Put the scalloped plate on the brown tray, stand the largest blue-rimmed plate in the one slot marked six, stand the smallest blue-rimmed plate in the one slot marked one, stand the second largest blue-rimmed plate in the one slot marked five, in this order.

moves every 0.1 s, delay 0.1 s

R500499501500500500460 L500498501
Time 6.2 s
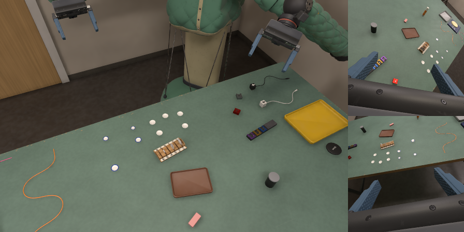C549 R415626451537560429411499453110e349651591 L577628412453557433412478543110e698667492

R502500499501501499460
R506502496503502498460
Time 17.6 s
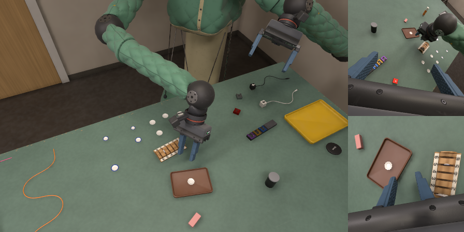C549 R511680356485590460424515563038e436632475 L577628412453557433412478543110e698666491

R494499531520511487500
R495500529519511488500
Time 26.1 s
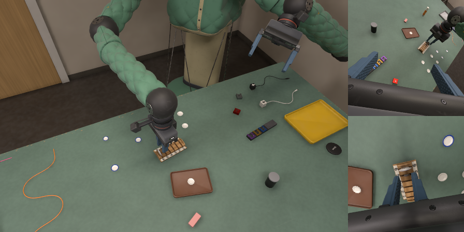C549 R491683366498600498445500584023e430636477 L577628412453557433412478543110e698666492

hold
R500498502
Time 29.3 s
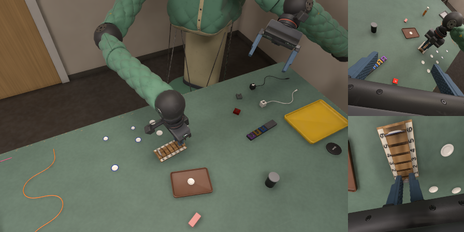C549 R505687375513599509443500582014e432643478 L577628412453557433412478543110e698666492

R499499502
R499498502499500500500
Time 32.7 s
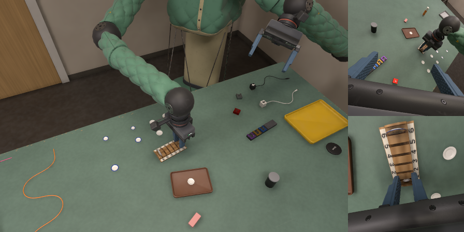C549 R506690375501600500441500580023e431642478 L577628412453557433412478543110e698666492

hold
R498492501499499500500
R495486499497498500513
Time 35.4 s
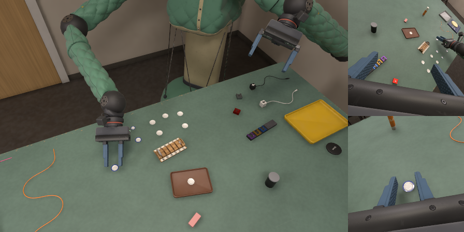C549 R450687349504550413400500495036e387649508 L577628412453557433412478543110e698666492

R499507502
R500506502
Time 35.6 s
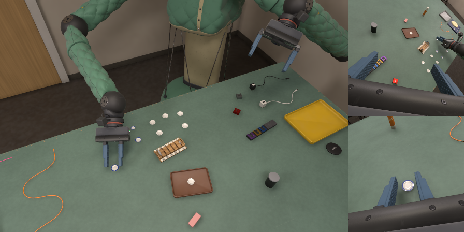C549 R450688350504550414400500495036e387650509 L577628412453557433412478543110e698666492

R500504502
R500502501
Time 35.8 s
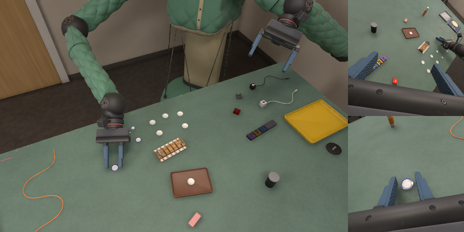C549 R450690350504550414400500495036e387651509 L577628412453557433412478543110e698666492

hold
hold
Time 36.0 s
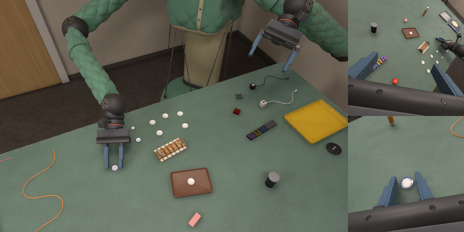C549 R450691350504550414400500495036e388652509 L577628412453557433412478543110e698666492

R500499502500501500488
hold
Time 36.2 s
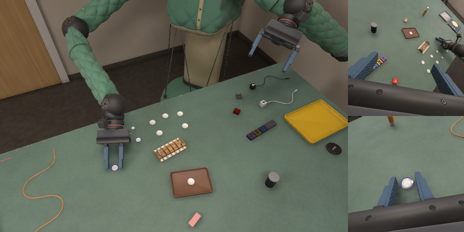C549 R450691349504550413400500495036e388652509 L577628412453557433412478543110e698666492

R500498501500500500500
hold
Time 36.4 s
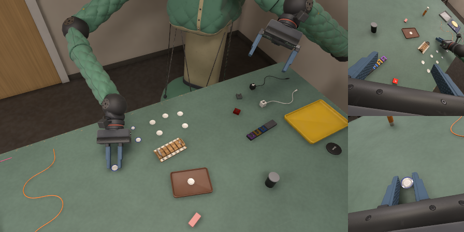C549 R450691350503550413400500496026e388652509 L577628412453557433412478543110e698666492

hold
R500499502
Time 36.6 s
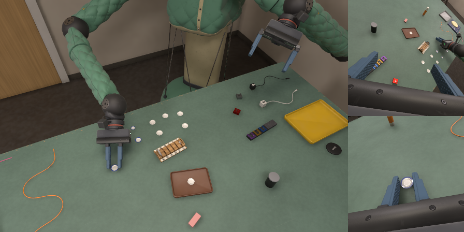C549 R450691350504550414400500496026e388652509 L577628412453557433412478543110e698666492

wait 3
R500492501500500501500
R503486502501498504500e503485491
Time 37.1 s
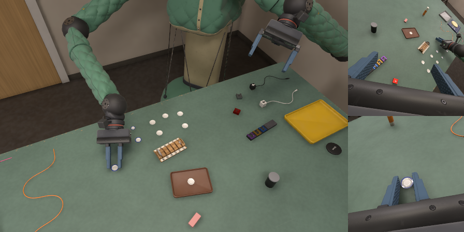C549 R450691350504550414400500496026e388652509 L577628412453557433412478543110e698666492

R509481504504495511500e503469486
R514480506507492518500
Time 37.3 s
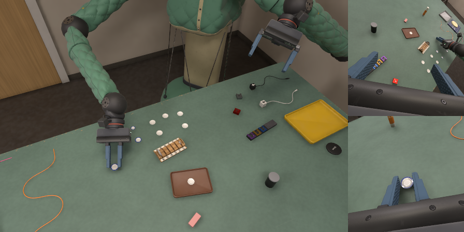C549 R450689350503551414400498495026e388650508 L577628412453557433412478543110e698666492

R519482507510489523500
R521485507511487526500
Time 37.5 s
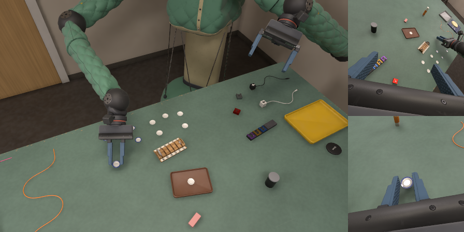C549 R453685351501555416402486489026e388641505 L577628412453557433412478543110e698666492

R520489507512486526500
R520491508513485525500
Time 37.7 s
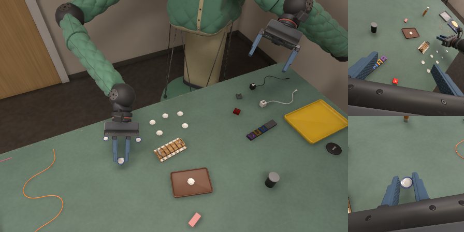C549 R458682352498561421407469478026e390632501 L577628412453557433412478543110e698666492

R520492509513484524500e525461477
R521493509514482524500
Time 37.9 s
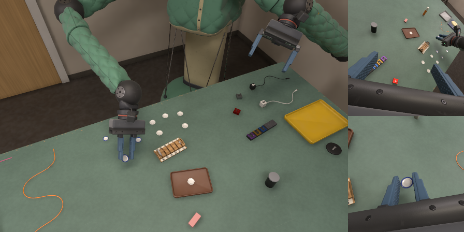C549 R462681353494567426417455466026e393623497 L577628412453557433412478543110e698666492

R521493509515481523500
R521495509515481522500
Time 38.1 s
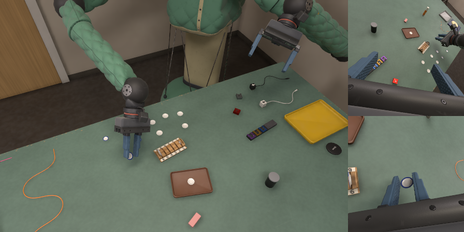C549 R466680355491573432431446451026e398614493 L577628412453557433412478543110e698666492

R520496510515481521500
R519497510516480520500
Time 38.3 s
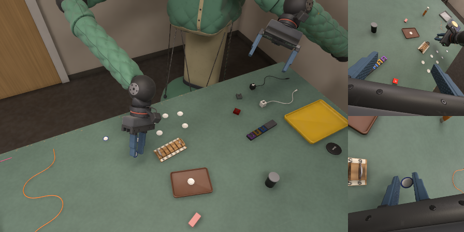C549 R470679356488578439448442437026e403608490 L577628412453557433412478543110e698666492

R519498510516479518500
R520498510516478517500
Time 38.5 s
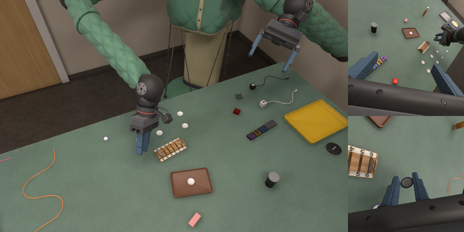C549 R475679358484583446467444424026e408603487 L577628412453557433412478543110e698666492

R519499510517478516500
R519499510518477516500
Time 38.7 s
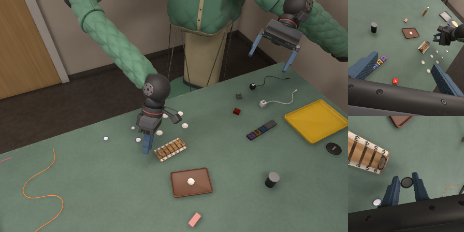C549 R479679360482586453486450414026e413600484 L577628412453557433412478543110e698666492

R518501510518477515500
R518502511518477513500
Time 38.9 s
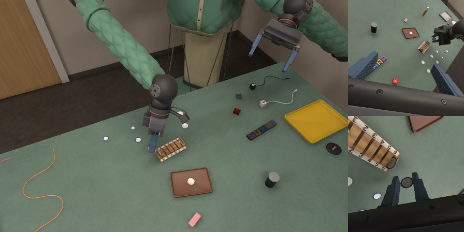C549 R483679362479590461507462408026e419598481 L577628412453557433412478543110e699666492

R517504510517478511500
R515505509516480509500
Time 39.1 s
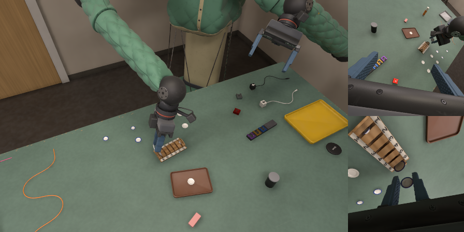C549 R487680364475592470526476406026e425597479 L577628412453557433412478543110e699666491

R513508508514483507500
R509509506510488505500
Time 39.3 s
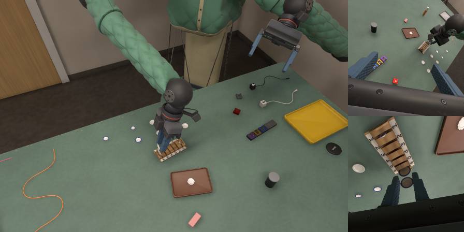C549 R490681365473593477541489409026e430598476 L577628412453557433412478543110e699666491

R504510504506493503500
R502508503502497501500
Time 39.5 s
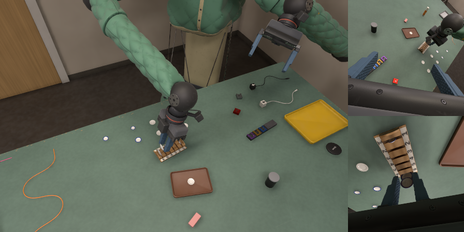C549 R492683366471594482550498413026e433599475 L577628412453557433412478543110e699666491

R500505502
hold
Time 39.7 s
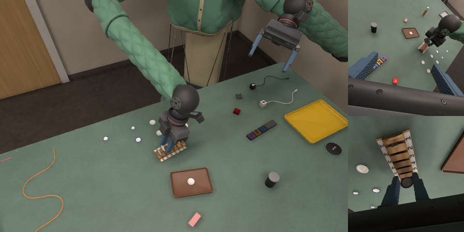C549 R493686367471594483552501415026e434600475 L577628412453557433412478543110e699666491

hold
hold
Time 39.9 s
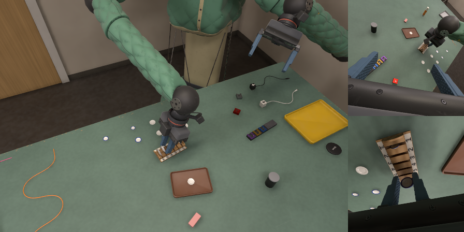C549 R493686367471594483552501415026e435601474 L577628412453557433412478543110e699666491

R500499502501500499500
R500501503502500497500
R500502503
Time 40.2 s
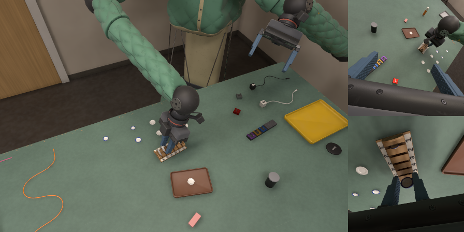C549 R493686367471594483552501415026e435601474 L577628412453557433412478543110e699666491

R500501502500500498500
R501501501500500499500
